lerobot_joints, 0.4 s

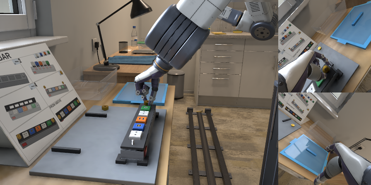R joints -35 23 39 135 46 -75 -8, 309 -410 236, 0 0 -100, 100 0 0, 96, tips 15 -12 123, 21 106 124, 4 106 125, -13 107 122, -28 104 102. L joints 38 17 -96 102 0 -73 78, 364 -61 73, -1 2 -100, -93 36 1, 8, tips 1 -31 125, 29 -63 125, 7 -44 70, -10 -41 62, -21 -40 56. Torso joints 848. Base. Camera 275 823 368, 13 -95 -28, -99 -14 0
{"right_j1.pos": -34.9, "right_j2.pos": 23.0, "right_j3.pos": 39.2, "right_j4.pos": 135.3, "right_j5.pos": 46.0, "right_j6.pos": -74.9, "right_j7.pos": -7.9, "right_grip.pos": 100, "right_thumb_x.pos": 14.9, "right_thumb_y.pos": -12.0, "right_thumb_z.pos": 123.1, "right_index_x.pos": 21.1, "right_index_y.pos": 105.6, "right_index_z.pos": 124.2, "right_middle_x.pos": 3.9, "right_middle_y.pos": 106.3, "right_middle_z.pos": 125.3, "right_ring_x.pos": -12.6, "right_ring_y.pos": 106.7, "right_ring_z.pos": 121.6, "right_little_x.pos": -28.1, "right_little_y.pos": 104.4, "right_little_z.pos": 102.2, "left_j1.pos": 38.0, "left_j2.pos": 16.6, "left_j3.pos": -96.2, "left_j4.pos": 102.0, "left_j5.pos": 0.5, "left_j6.pos": -73.5, "left_j7.pos": 78.3, "left_grip.pos": 8, "left_thumb_x.pos": 1.1, "left_thumb_y.pos": -30.7, "left_thumb_z.pos": 124.7, "left_index_x.pos": 29.4, "left_index_y.pos": -62.7, "left_index_z.pos": 125.2, "left_middle_x.pos": 6.8, "left_middle_y.pos": -44.3, "left_middle_z.pos": 69.9, "left_ring_x.pos": -10.1, "left_ring_y.pos": -41.3, "left_ring_z.pos": 62.4, "left_little_x.pos": -21.3, "left_little_y.pos": -40.1, "left_little_z.pos": 55.7, "t1.pos": 848.3, "forward.pos": 0.0, "left.pos": 0.0, "turn_left.pos": 0.0}

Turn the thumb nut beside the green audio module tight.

{"right_j1.pos": -34.9, "right_j2.pos": 23.0, "right_j3.pos": 39.2, "right_j4.pos": 135.3, "right_j5.pos": 46.1, "right_j6.pos": -74.9, "right_j7.pos": -7.9, "right_grip.pos": 100, "right_thumb_x.pos": 14.9, "right_thumb_y.pos": -12.0, "right_thumb_z.pos": 123.1, "right_index_x.pos": 21.1, "right_index_y.pos": 105.6, "right_index_z.pos": 124.3, "right_middle_x.pos": 3.9, "right_middle_y.pos": 106.3, "right_middle_z.pos": 125.3, "right_ring_x.pos": -12.6, "right_ring_y.pos": 106.7, "right_ring_z.pos": 121.6, "right_little_x.pos": -28.1, "right_little_y.pos": 104.3, "right_little_z.pos": 102.2, "left_j1.pos": 38.0, "left_j2.pos": 16.6, "left_j3.pos": -96.2, "left_j4.pos": 102.0, "left_j5.pos": 0.4, "left_j6.pos": -73.3, "left_j7.pos": 78.3, "left_grip.pos": 9, "left_thumb_x.pos": 17.1, "left_thumb_y.pos": -32.7, "left_thumb_z.pos": 122.9, "left_index_x.pos": 15.7, "left_index_y.pos": -61.1, "left_index_z.pos": 123.8, "left_middle_x.pos": 6.8, "left_middle_y.pos": -44.3, "left_middle_z.pos": 69.1, "left_ring_x.pos": -10.2, "left_ring_y.pos": -41.3, "left_ring_z.pos": 62.1, "left_little_x.pos": -21.3, "left_little_y.pos": -40.2, "left_little_z.pos": 55.2, "t1.pos": 848.3, "forward.pos": 0.0, "left.pos": -0.1, "turn_left.pos": 0.0}
